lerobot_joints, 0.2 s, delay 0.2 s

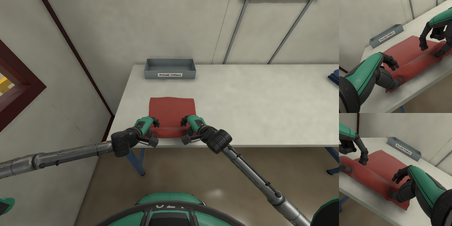R joints -1 32 -29 124 4 -49 41, 431 -76 837, 23 28 -93, 95 13 28, 32, tips 15 23 124, 24 70 125, 6 70 125, -10 41 66, -21 39 59. L joints 43 56 -80 125 -5 -49 90, 422 69 837, 23 -29 -93, -95 14 -28, 32, tips 15 -23 124, 24 -70 125, 7 -70 125, -10 -41 66, -22 -39 60. Torso joints 290. Base. Head 0 46. Camera 114 0 1340, 64 0 -77, 0 -100 0
{"right_j1.pos": -1.4, "right_j2.pos": 31.5, "right_j3.pos": -29.3, "right_j4.pos": 123.6, "right_j5.pos": 4.1, "right_j6.pos": -49.0, "right_j7.pos": 41.4, "right_grip.pos": 33, "right_thumb_x.pos": 15.3, "right_thumb_y.pos": 23.2, "right_thumb_z.pos": 124.5, "right_index_x.pos": 23.9, "right_index_y.pos": 70.0, "right_index_z.pos": 125.5, "right_middle_x.pos": 6.2, "right_middle_y.pos": 70.2, "right_middle_z.pos": 125.2, "right_ring_x.pos": -10.1, "right_ring_y.pos": 40.6, "right_ring_z.pos": 65.6, "right_little_x.pos": -21.4, "right_little_y.pos": 38.7, "right_little_z.pos": 59.3, "left_j1.pos": 43.1, "left_j2.pos": 55.9, "left_j3.pos": -80.1, "left_j4.pos": 124.6, "left_j5.pos": -5.0, "left_j6.pos": -49.3, "left_j7.pos": 89.9, "left_grip.pos": 33, "left_thumb_x.pos": 15.0, "left_thumb_y.pos": -23.3, "left_thumb_z.pos": 124.2, "left_index_x.pos": 24.2, "left_index_y.pos": -70.5, "left_index_z.pos": 125.3, "left_middle_x.pos": 6.6, "left_middle_y.pos": -70.1, "left_middle_z.pos": 125.4, "left_ring_x.pos": -10.2, "left_ring_y.pos": -40.5, "left_ring_z.pos": 65.6, "left_little_x.pos": -21.6, "left_little_y.pos": -39.0, "left_little_z.pos": 59.8, "t1.pos": 290.2, "forward.pos": 0.0, "left.pos": 0.0, "turn_left.pos": 0.0, "pan.pos": -0.1, "tilt.pos": 45.8}

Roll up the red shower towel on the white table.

{"right_j1.pos": -1.1, "right_j2.pos": 31.8, "right_j3.pos": -28.9, "right_j4.pos": 125.4, "right_j5.pos": 4.9, "right_j6.pos": -50.9, "right_j7.pos": 41.3, "right_grip.pos": 33, "right_thumb_x.pos": 14.9, "right_thumb_y.pos": 23.9, "right_thumb_z.pos": 124.5, "right_index_x.pos": 23.9, "right_index_y.pos": 69.8, "right_index_z.pos": 125.5, "right_middle_x.pos": 6.3, "right_middle_y.pos": 70.0, "right_middle_z.pos": 125.9, "right_ring_x.pos": -10.1, "right_ring_y.pos": 40.6, "right_ring_z.pos": 65.8, "right_little_x.pos": -21.2, "right_little_y.pos": 38.7, "right_little_z.pos": 59.3, "left_j1.pos": 43.9, "left_j2.pos": 56.7, "left_j3.pos": -79.5, "left_j4.pos": 126.4, "left_j5.pos": -3.2, "left_j6.pos": -50.5, "left_j7.pos": 88.9, "left_grip.pos": 33, "left_thumb_x.pos": 14.9, "left_thumb_y.pos": -23.5, "left_thumb_z.pos": 124.3, "left_index_x.pos": 24.2, "left_index_y.pos": -70.4, "left_index_z.pos": 125.3, "left_middle_x.pos": 6.6, "left_middle_y.pos": -70.0, "left_middle_z.pos": 125.4, "left_ring_x.pos": -10.3, "left_ring_y.pos": -40.6, "left_ring_z.pos": 65.8, "left_little_x.pos": -21.3, "left_little_y.pos": -39.6, "left_little_z.pos": 59.7, "t1.pos": 290.2, "forward.pos": 0.0, "left.pos": 0.0, "turn_left.pos": 0.0, "pan.pos": 0.0, "tilt.pos": 45.8}
